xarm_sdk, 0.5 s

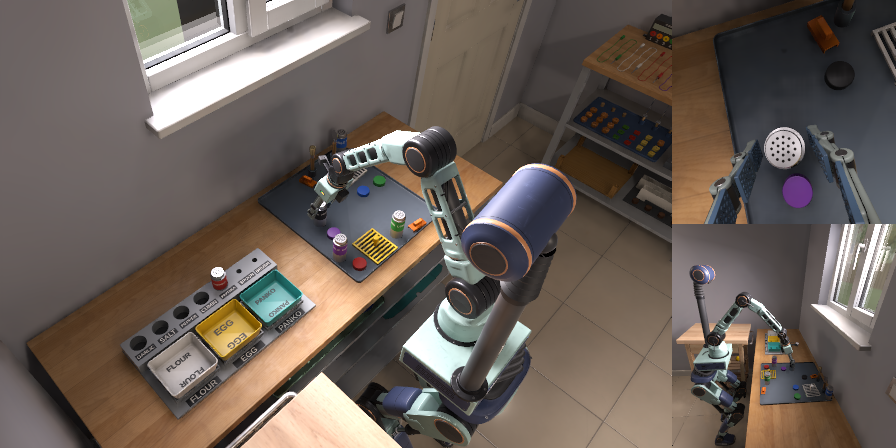R 608 -71 80, 35 0 -94, -3 -100 -1, 60. Base. Camera -187 792 1364, 42 -50 -76, -74 -67 4
arm.set_servo_cartesian([607.9, -71.1, 80.0, -179.3, -20.4, -1.9])
arm.set_gripper_position(371)
base.move(0.0, 0.0, 0.0)

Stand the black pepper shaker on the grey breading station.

arm.set_servo_cartesian([608.1, -71.6, 79.2, -179.4, -20.5, -1.9])
arm.set_gripper_position(124)
base.move(-0.1, 0.0, 0.0)
